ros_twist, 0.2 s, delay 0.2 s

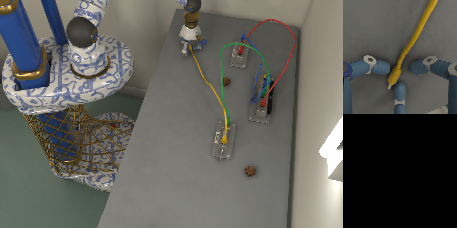R 489 120 0, -1 -1 -100, -100 4 1, 33, tips 0 -24 132, 21 12 132, -21 12 132. Base. Camera 243 -1046 1174, 8 57 -82, 99 -14 0

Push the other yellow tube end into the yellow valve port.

twist: {linear: {x: 0.005, y: -0.006, z: 0.008}, angular: {x: 0.00, y: 0.00, z: 0.00}}
gripper: {position: 0.031}
thumb: {thumb_x: 0.000, thumb_y: 0.009, thumb_z: 0.005}
index: {index_x: -0.006, index_y: -0.007, index_z: 0.004}
middle: {middle_x: 0.010, middle_y: -0.007, middle_z: 0.001}
cmd_vel: {linear: {x: 0.000, y: 0.000}, angular: {z: 0.00}}
